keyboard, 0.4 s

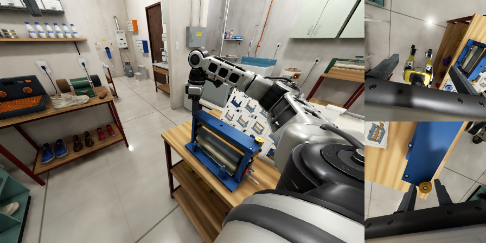R 60 268 488, 0 100 0, -26 0 -97, 39. L -245 -37 180, 0 100 0, 77 0 64, 110. Base. Head -40 34. Camera 494, 0 56 83, 100 0 0

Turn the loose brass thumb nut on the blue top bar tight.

R> q18
